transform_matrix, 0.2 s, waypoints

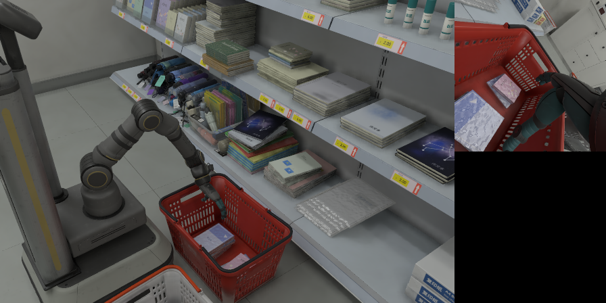R 430 -162 262, -7 -1 -100, 6 -100 1, 81, tips 13 -27 93, 17 106 93, 4 108 93. Base. Camera -285 -1176 1378, 51 65 -56, 79 -61 0
matrix: 0.996 0.060 -0.072 0.430 0.059 -0.998 -0.015 -0.162 -0.073 0.010 -0.997 0.262; gripper: 0.081; thumb: 0.013 -0.027 0.093; index: 0.017 0.106 0.093; middle: 0.004 0.108 0.093
base: 0.000 0.000 0.000

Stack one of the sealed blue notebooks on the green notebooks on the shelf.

matrix: 0.996 0.062 -0.064 0.440 0.062 -0.998 -0.005 -0.146 -0.064 0.001 -0.998 0.189; thumb: 0.013 -0.028 0.092; index: 0.017 0.108 0.093
